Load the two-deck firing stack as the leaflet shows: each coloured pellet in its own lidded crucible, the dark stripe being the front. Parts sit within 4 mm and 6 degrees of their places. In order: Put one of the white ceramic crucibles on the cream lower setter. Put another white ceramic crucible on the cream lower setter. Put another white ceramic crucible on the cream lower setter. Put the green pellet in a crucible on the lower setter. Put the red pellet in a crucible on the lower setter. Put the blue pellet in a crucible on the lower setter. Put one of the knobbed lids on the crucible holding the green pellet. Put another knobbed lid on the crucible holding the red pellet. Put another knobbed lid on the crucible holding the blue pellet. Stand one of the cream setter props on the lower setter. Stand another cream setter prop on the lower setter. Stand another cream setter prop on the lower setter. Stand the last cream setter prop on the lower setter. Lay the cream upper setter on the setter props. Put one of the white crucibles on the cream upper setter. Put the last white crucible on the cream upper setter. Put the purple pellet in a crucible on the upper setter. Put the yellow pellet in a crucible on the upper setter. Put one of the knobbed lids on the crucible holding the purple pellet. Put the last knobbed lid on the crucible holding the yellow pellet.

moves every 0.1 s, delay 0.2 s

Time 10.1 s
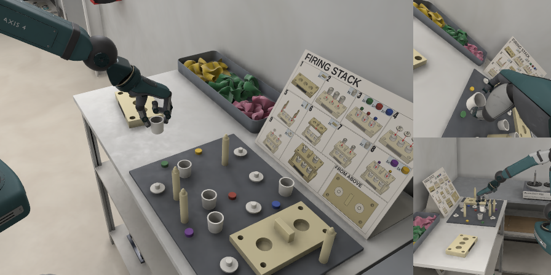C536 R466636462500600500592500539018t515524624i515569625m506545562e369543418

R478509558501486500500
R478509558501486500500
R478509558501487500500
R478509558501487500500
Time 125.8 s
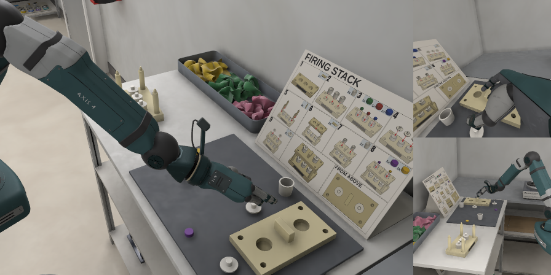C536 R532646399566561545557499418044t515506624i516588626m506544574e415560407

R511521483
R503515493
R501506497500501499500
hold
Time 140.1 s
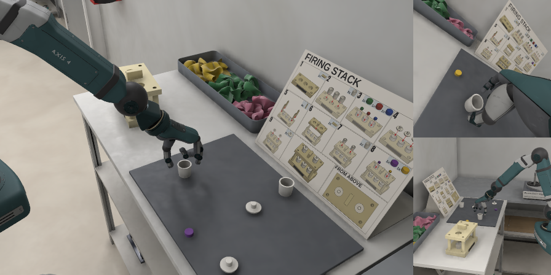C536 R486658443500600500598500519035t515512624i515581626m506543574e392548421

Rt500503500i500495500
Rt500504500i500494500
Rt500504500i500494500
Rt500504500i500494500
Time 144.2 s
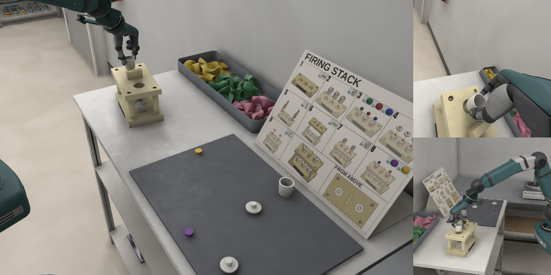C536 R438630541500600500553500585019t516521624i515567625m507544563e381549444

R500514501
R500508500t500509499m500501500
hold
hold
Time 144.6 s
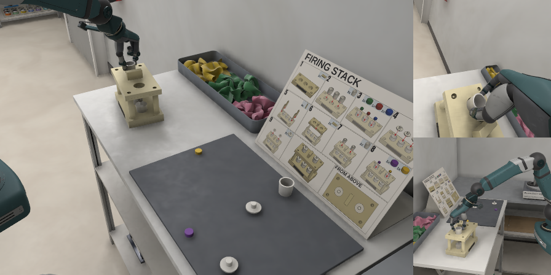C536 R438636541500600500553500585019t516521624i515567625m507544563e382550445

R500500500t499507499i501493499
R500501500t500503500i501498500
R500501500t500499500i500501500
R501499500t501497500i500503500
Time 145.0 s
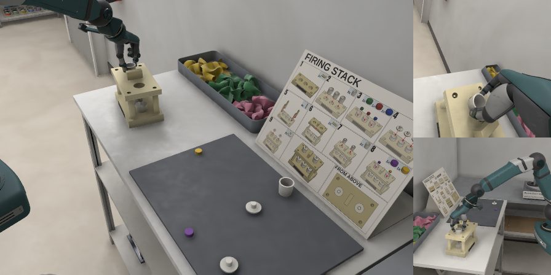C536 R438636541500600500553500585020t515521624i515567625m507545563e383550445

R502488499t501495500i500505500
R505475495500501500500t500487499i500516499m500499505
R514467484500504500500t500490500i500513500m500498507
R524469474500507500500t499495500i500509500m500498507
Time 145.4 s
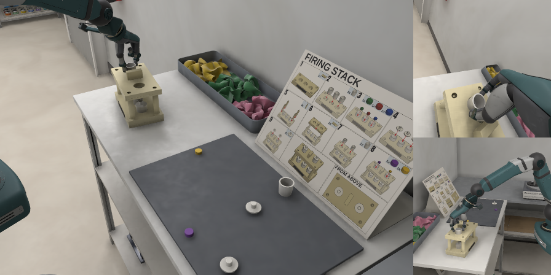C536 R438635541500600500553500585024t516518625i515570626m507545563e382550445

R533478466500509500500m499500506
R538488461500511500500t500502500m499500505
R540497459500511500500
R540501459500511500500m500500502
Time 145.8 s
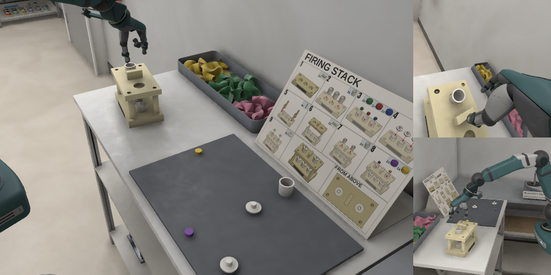C536 R449623530500600500562500579038t515510624i515583626m506543571e381547437

R540506458499511500500
R541508458499511500500
R541510458500511500500
R540511458500511500500
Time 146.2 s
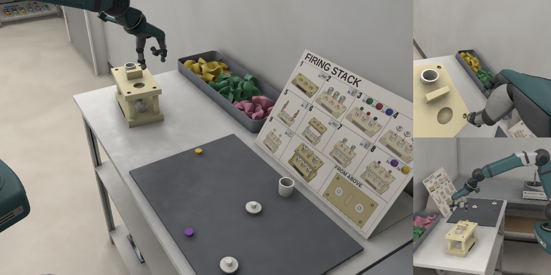C536 R462623516500600500572500569037t515511624i515583626m506543574e383547434

R540512458500511500500
R541512458500511499500
R540512458500511499500
R539512457499510500500
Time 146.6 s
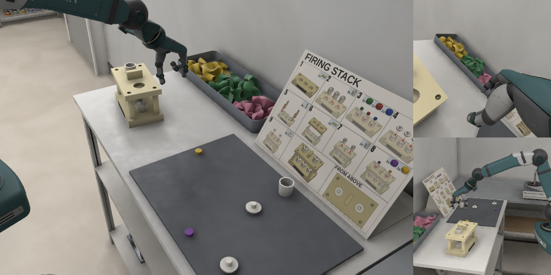C536 R480628497500600500584500555037t515511624i515583626m506544574e389548432

R540512457499510500500
R540512458500510500500
R539512459500510499500
R539512458500509499500
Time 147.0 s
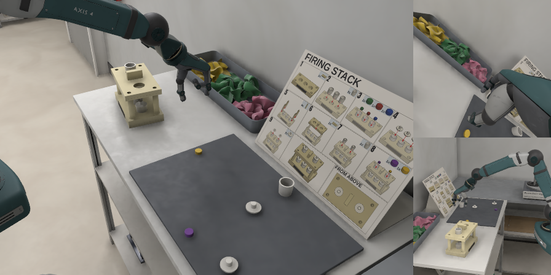C536 R496633481499600500591501542037t515511624i515583626m506544574e398551430

R539512458500509499500
R539512458500509500500
R538512458500509500500
R538512458500508499500
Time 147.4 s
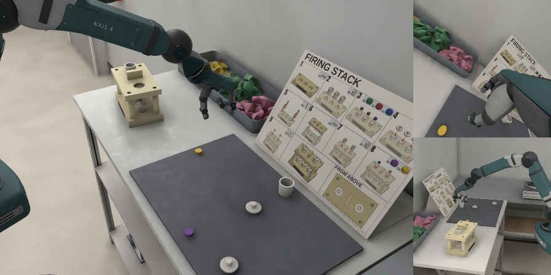C536 R510637467500600500595500530037t515511624i515583626m506544574e405554429

R538512459500508499500
R538512459500508499500
R538513459500507499500
R538513459500507499500
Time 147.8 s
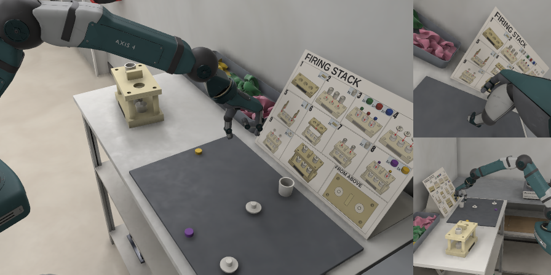C536 R528643448499600500599501517037t515511624i515583626m506544574e419564424

R537514460500507500500
R535516463500506500500
R525519472500504499500
R515519483500502499500
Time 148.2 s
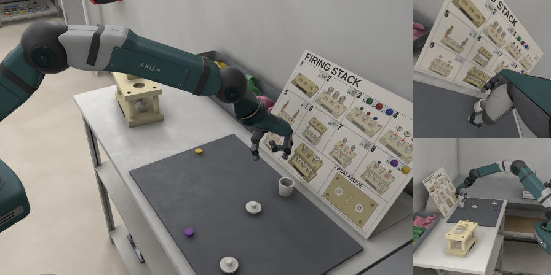C536 R542648434499600500600501508037t515511624i515583626m506544574e428572421

R506512493500501499500
hold
R500500499
hold
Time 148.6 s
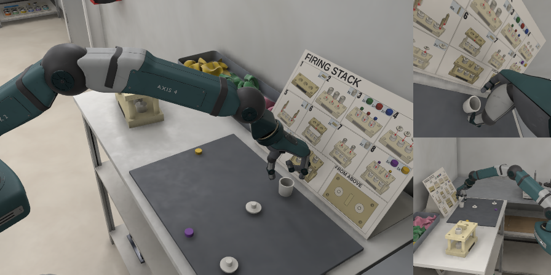C536 R549655426499600500600501503037t515511624i515583626m506544574e435581418

R500501500t500505500i500495500
R500507500
R500513500i500495500
R500514500t500504500i500495500
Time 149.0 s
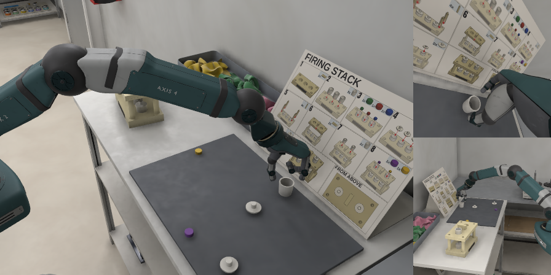C536 R549655426500600500600500503034t515513624i515581626m506544574e435581418

R500511500t500504500i500494500
Ri500494500
Rt500504500i500494500
Rt500504500i500494500
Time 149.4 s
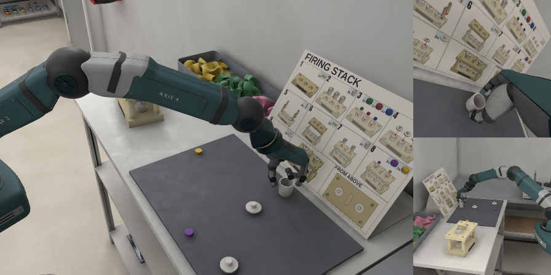C536 R549660426500600500600500503026t515518624i515574626m506544574e436582418

Rt500504500i500494500
Rt500504500i500496500
Rt500502500
Rt500506499i501493498m500500498
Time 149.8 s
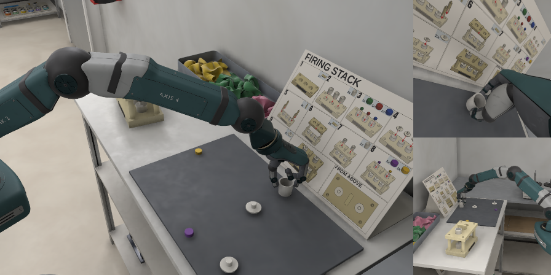C536 R549660426500600500600500503020t516521625i515569626m506544574e436582418

R499499501t500509498i501489497m500500497
R494491505500499500500m500500497
R488481511500498500500t500511498i501489498m500500497
R476478522500496500500m500500497
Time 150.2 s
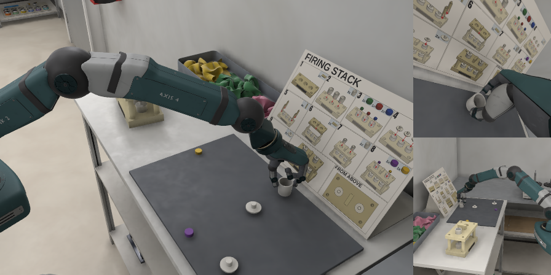C536 R549660426500600500600500503019t515522624i515568625m506544572e436582418

R466481531500494500500m500500497
R460485536500493500500t501510498m500500497
R459486538500493500500
R459488538500493501500m500500497
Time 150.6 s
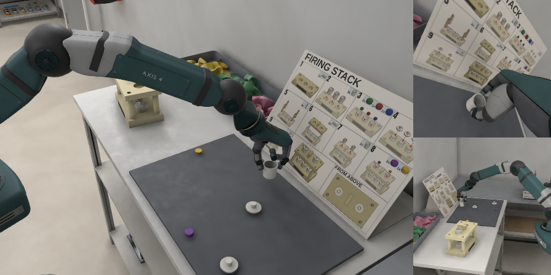C536 R538652436501600500600499510019t515522624i515568626m506544569e428572421

R459487538500493501500
R459487539500492501500m500500497
R458487539500492501500
R458488539500492501500
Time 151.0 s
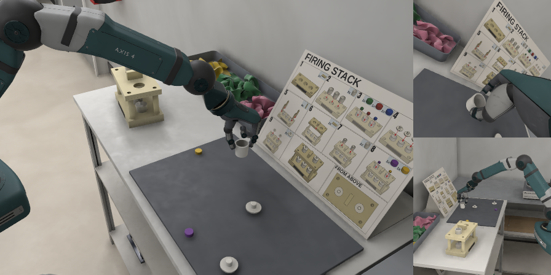C536 R519646452501600500598499521019t515522624i515568626m506544565e412558426

R459487540500491501500m500501498
R459487540500491501500
R458487540500491501500
R458488540500490500500
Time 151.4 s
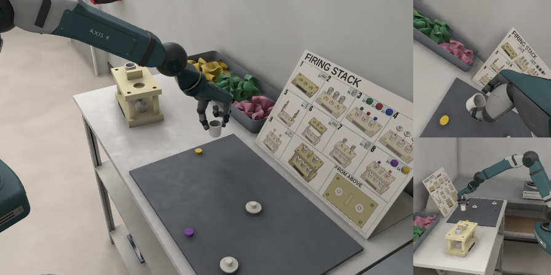C536 R504642466501600500595500532019t516522624i515568626m506544563e403553428

R458488540500490500500
R458487540500490501500
R458487540500490501500
R458487540500489501500
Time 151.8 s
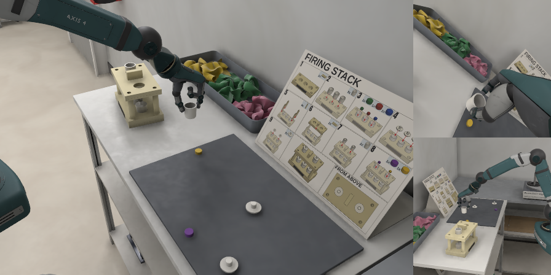C536 R487637481501600500589499545019t516522624i515568626m506545562e392549429

R458487541500489500500
R458487541500488500500
R457488541500488501500
R457488541500488501500
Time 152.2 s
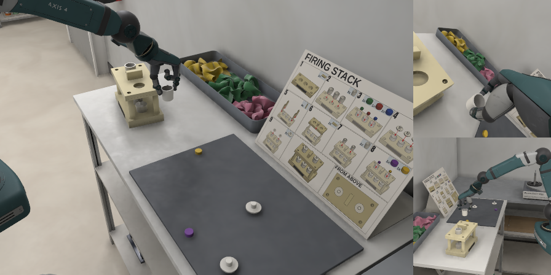C536 R470632496501600500581500559019t516522624i515568626m506545562e383546429

R458490539501489501500
R464496534501490500500
R471503527500492500500
R483507517
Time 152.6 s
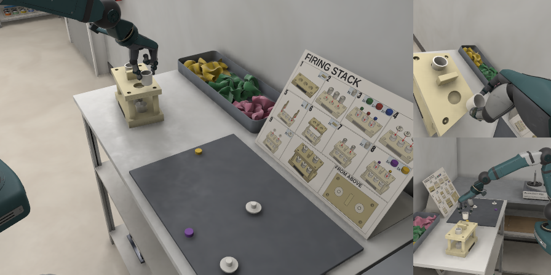C536 R452627512501600500569500572019t516522624i515568626m506545562e377545429

R492507508
R497504503501500500500
hold
hold
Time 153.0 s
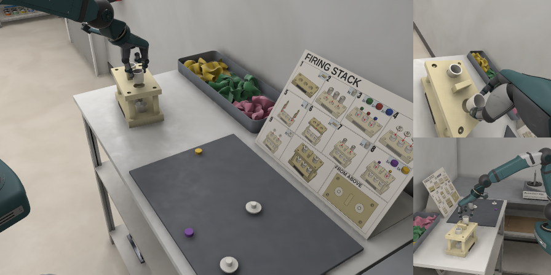C536 R448630517500600500566500575019t516522624i515568626m506545562e377545431

hold
R500506501
R500513501
R500516501
R500514500
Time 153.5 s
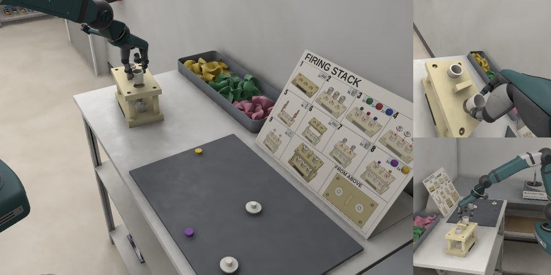C536 R448631517500600500566499575019t516522624i515568626m506545562e377545431

R500508500
hold
hold
R500501500t499507499i501492498
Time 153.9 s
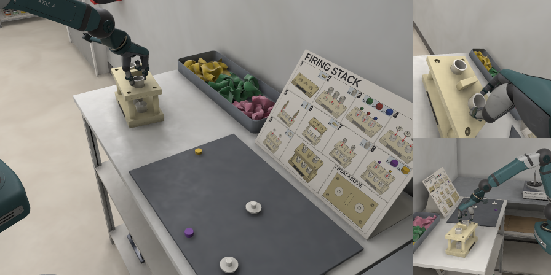C536 R448636517500600500566500575019t516522624i515568626m506545562e379546433

Rt500502500i501497500
Rt500499500i500501500
R501499499t500497500i500503500
R501488497t500495500i500505500
R503476492500501500500t500492500i500510499m500499505
R508473476500505500500t500496500i500507500m500499506
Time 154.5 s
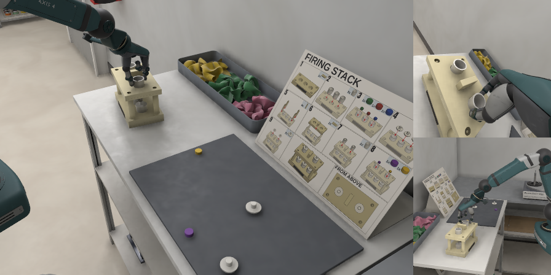C536 R448636517500600500566500575023t515520624i515570626m506545562e379546433

R514479460500509501500t500500499
R517490450500511501500t500502500m500500506
R519500447499511500500t500502500i500499500m500500506
R520507445499512500500
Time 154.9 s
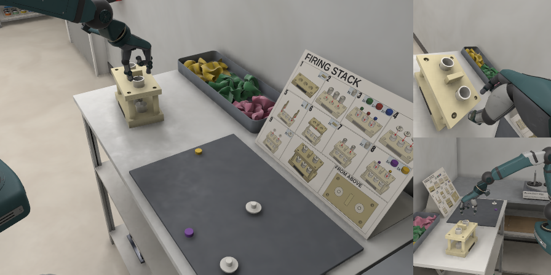C536 R452626506500600501573500569030t515516624i515578626m506544568e374544426

R520511444500513500500m500500503
R520513444500513500500
R520515445499513500500
R520516445499513500500
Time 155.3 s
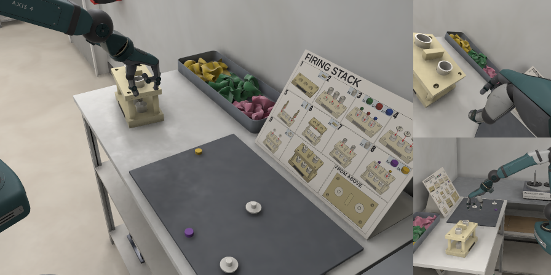C536 R459629484500600501584500555028t515517624i515577626m506543574e370543420

R520516444499514500500
R520516444499514499500
R520516444499514499500
R519516443499514500500
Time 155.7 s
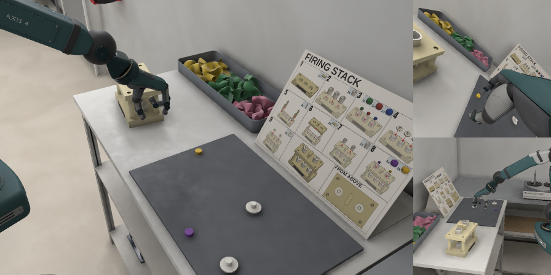C536 R466635463500600501593500538028t515517624i515577626m506543574e369543418

R519516443499514500500
R519516443499514499500
R519517444499514499500
R519516443499514500500
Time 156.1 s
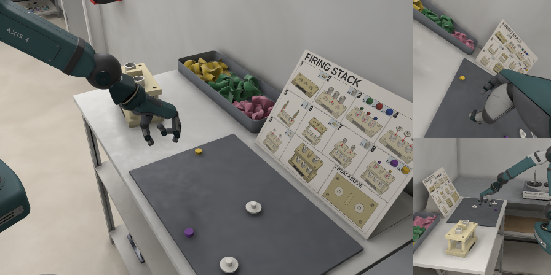C536 R474642442500600501598500519028t515517624i515577626m506543574e372543417

R519516443499513500500
R518516443499513499500
R518516443499513499500
R518517444499512500500
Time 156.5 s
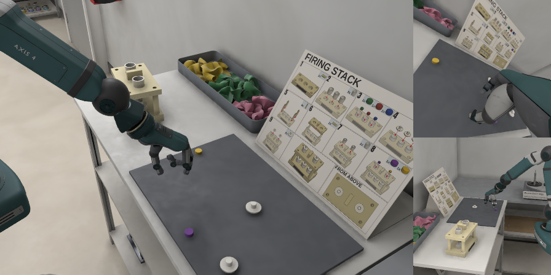C536 R482648420500600500600500500028t515517624i515577626m506543574e380544416

R518518446499511500500
R514521455499509499500
R509521467500507499500
R505516481
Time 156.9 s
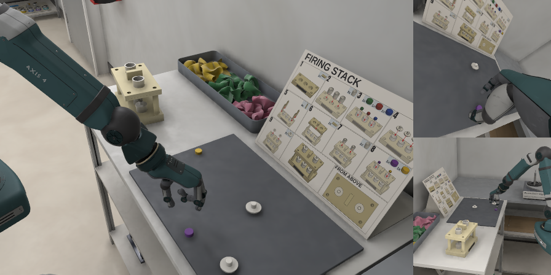C536 R489656398500600500598500483028t515517624i515577626m506543574e393548410

R502510491
R500505496
hold
hold
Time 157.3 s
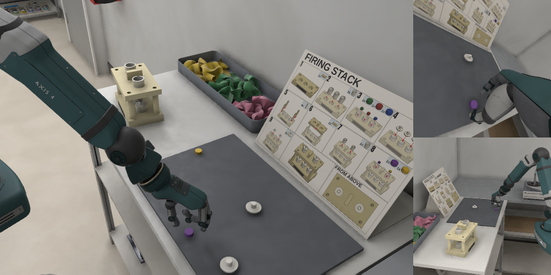C536 R491661393501600500598499479028t515517624i515577626m506543574e397550409

R500500500500500500500
R499501500
R499505500
R499509501
R499511501
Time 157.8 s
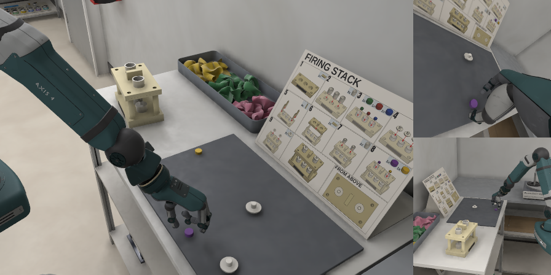C536 R491662393501600500598499479028t515517624i515577626m506543574e397550408

R500509501
hold
R500501500
hold
